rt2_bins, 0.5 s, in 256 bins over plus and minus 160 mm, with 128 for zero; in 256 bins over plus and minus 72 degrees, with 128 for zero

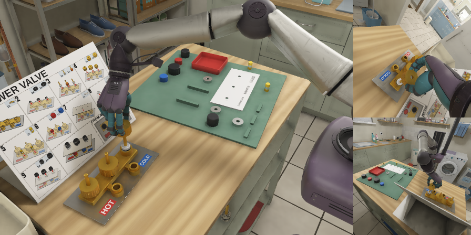R 629 239 995, 0 0 -100, -38 92 0, 39, tips 14 19 124, 23 73 125, 5 74 125, -10 43 56, -22 42 51. Base. Camera 115 682 1577, 45 -62 -64, -81 -59 0

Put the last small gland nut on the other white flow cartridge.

0 129 127 106 128 128 128 190 128 128 128 128 128 128 128 128 128 128 128 128 128 128 128 128 128 128
